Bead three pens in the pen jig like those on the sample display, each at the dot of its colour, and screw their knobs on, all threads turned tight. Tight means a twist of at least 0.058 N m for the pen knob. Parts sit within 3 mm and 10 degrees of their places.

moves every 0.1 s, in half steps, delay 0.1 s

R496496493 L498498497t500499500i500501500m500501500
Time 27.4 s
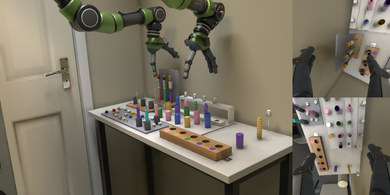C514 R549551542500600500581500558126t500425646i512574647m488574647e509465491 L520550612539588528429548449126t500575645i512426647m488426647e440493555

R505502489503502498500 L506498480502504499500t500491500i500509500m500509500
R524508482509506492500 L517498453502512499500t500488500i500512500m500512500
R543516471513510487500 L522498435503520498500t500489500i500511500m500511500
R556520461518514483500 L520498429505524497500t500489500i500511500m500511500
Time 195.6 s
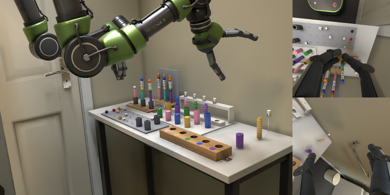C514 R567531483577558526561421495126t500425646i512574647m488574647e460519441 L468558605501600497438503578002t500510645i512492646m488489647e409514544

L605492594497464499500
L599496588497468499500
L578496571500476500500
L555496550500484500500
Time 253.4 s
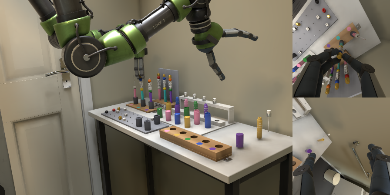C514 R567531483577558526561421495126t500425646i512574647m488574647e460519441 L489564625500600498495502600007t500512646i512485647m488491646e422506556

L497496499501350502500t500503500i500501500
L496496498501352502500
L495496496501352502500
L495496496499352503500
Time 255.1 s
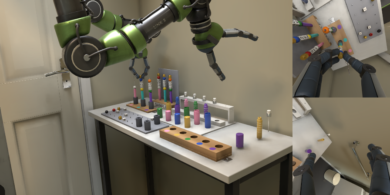C514 R567531483577558526561421495126t500425646i512574647m488574647e460519441 L488564624500600500400500493006t500512646i512488647m488490647e440484573

L497498499500532500500t500500499i500500499m500505500
L499498503500558500500t500498499i500503499m500501500
L501498504502592499500t500494498i500505498m500502498
L503498505502618499500t500492498i500507498m500502498
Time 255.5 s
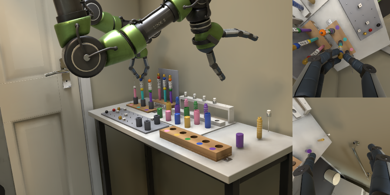C514 R567531483577558526561421495126t500425646i512574647m488574647e460519441 L489564625501600499402501520004t500512645i512488647m488493646e438488570

L499498503502634499500m500503498
L498498501503640501500t500493498i500507498m500503499
L498498501503640501500t500493497i500508497m500504498
L498498501503642501500t500493497
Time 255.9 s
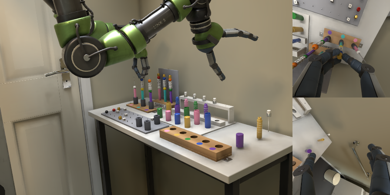C514 R567531483577558526561421495126t500425646i512574647m488574647e460519441 L489564625501600499443501582001t500509645i512489647m488494646e429500560

L500498500502642499500t500493497m500505498
L500498500502642499500
L500498500502640499500
L500498500503634498500
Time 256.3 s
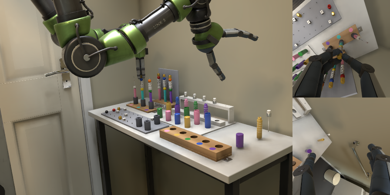C514 R567531483577558526561421495126t500425646i512574647m488574647e460519441 L490564625500600498519502598000t500509645i512490647m488495645e418508555

L501496502503596498500
L498496501503554498500
L498496501t500494497m500502499
Lt500495498i500506498m500501500
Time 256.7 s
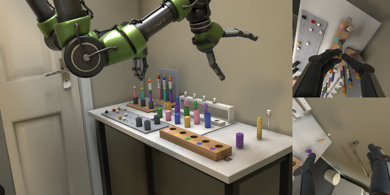C514 R567531483577558526561421495126t500425646i512574647m488574647e460519441 L490564625500600500557500582000t500509645i512490647m488495645e414510554

hold
hold
L496498498500480500500t500498499i500503499
L494498499500456500500t500500499i500501500m500500499
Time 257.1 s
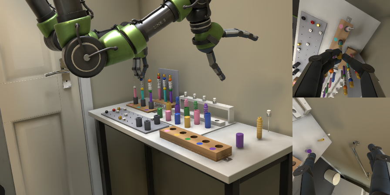C514 R567531483577558526561421495126t500425646i512574647m488574647e460519441 L490564625500600500558500582001t500509645i512489647m488494646e414510554

L494500499498418501500t500501500i500499500m500499500
L494500499498386501500t500502500i500497500m500497500
L497498499500364500500t500503500i500496499m500496500
L497498499503354501500t500503500i500496500
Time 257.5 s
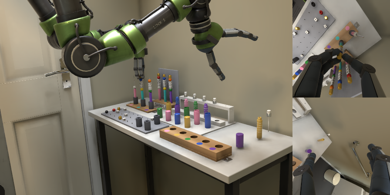C514 R567531483577558526561421495126t500425646i512574647m488574647e460519441 L489564625500600498515502599005t500512645i512488647m488492646e417509554

L497496499503352501500t500503500i500497500m500497500
L497496499501352502500t500501500i500499500m500496500
L494496499501352502500m500496501
L496496498501350502500t500501501i500501500
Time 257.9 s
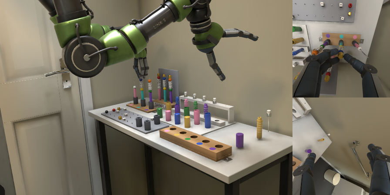C514 R567531483577558526561421495126t500425646i512574647m488574647e460519441 L489564625501600499438501578011t500515645i512485647m488488646e428501559

L495496496501350502500
L494496494499358503500
L492496496499398503500m500499500
hold
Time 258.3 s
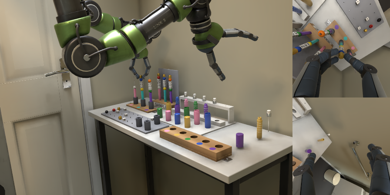C514 R567531483577558526561421495126t500425646i512574647m488574647e460519441 L489564624500600500400500501013t500516646i512485647m488486647e441485572

hold
L494496499500494500500
L496496498
hold
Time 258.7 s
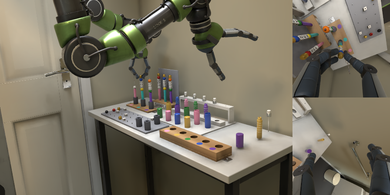C514 R567531483577558526561421495126t500425646i512574647m488574647e460519441 L488564624500600500400500492013t500516646i512485647m488486646e441483574

hold
L498498497499502498500t500494500i500505500m500505500
L497498495499504498500
L497498495499506498500t500494500i500506500m500505500
L498498497500510500500t500499499i500501499m500505500
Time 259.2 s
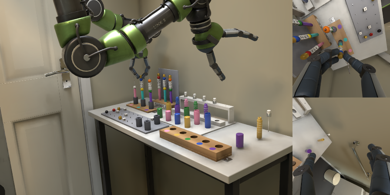C514 R567531483577558526561421495126t500425646i512574647m488574647e460519441 L488564624500600500400500493006t500512646i512488647m488489647e441484573

L499498498500532500500t500500499m500505500
L499498503502560499500m500505500
L499498503502592499500t500495498i500504499m500501499
L499498503502618499500t500491497i500507498m500501498
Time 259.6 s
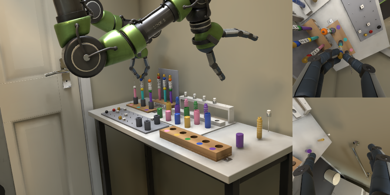C514 R567531483577558526561421495126t500425646i512574647m488574647e460519441 L489564624500600499400500507005t500512646i512488647m488493647e440486571

L499498503502632499500t500489496i500509498m500503498
L499498503503640501500i500508497m500505497
L498496501503640501500i500508497
L498498501503642501500i500509497
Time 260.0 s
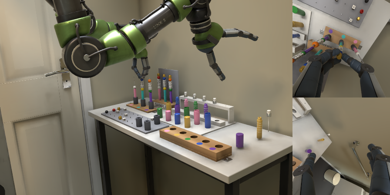C514 R567531483577558526561421495126t500425646i512574647m488574647e460519441 L489564625501600499435501576000t500509645i512489647m488494646e429500560

L500498500503642501500m500504499
L500498500502642499500m500503499
L499498498502642499500
L499498498503634498500
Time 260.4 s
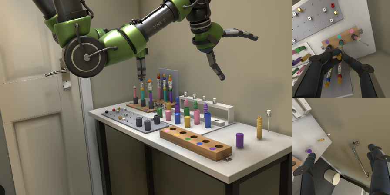C514 R567531483577558526561421495126t500425646i512574647m488574647e460519441 L489564625500600499509501600000t500509645i512489647m488495645e419508555

L500496500503596498500
L500498500502554496500
hold
L499498498t500495498i500506497m500499500
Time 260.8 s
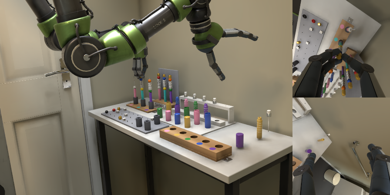C514 R567531483577558526561421495126t500425646i512574647m488574647e460519441 L490564625500600500557500582000t500508645i512489647m488496645e414510554

hold
hold
L496498498500480500500t500496499i500506498
L493498497498456501500t500501500i500503499m500495501
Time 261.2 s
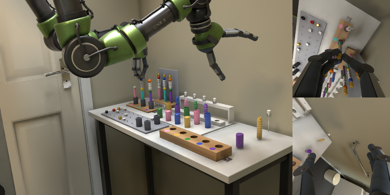C514 R567531483577558526561421495126t500425646i512574647m488574647e460519441 L490564625501600500558500582000t500508645i512488647m488496645e414510554

L493498497498418501500t500506500i500499499m500491501
L494498499498386501500t500507500i500498499m500490502
L497498499500364500500i500498499m500490502
L497496499503354501500m500491502
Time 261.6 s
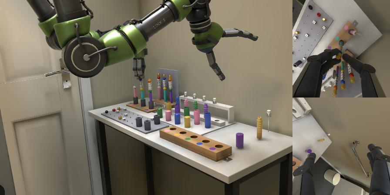C514 R567531483577558526561421495126t500425646i512574647m488574647e460519441 L489564625500600498516502599009t500514645i512485647m488490645e419507555

L497496499503352501500
L496496501501350502500m500499500
L494496499501350502500m500501500
L494496499499352503500m500502500
